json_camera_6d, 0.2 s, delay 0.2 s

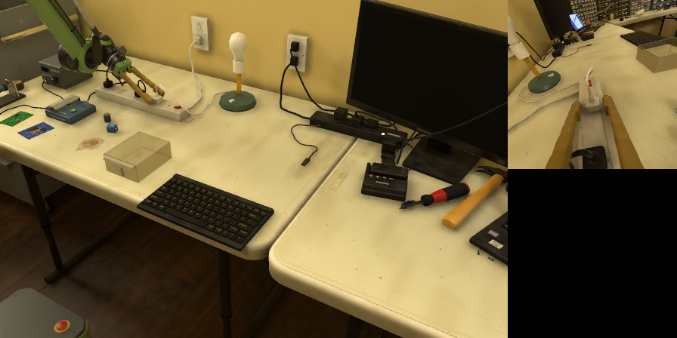R -330 -242 1590, 74 67 -7, -51 49 -70, 42. Camera 751, 0 -83 -56
{"arm": {"position": [-0.330, -0.242, 1.590], "rotation": [0.436, -0.557, -0.707, -0.511, 0.493, -0.704], "gripper": 0.042}}

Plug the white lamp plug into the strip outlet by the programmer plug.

{"arm": {"position": [-0.337, -0.250, 1.587], "rotation": [0.434, -0.559, -0.706, -0.509, 0.495, -0.705], "gripper": 0.046}}
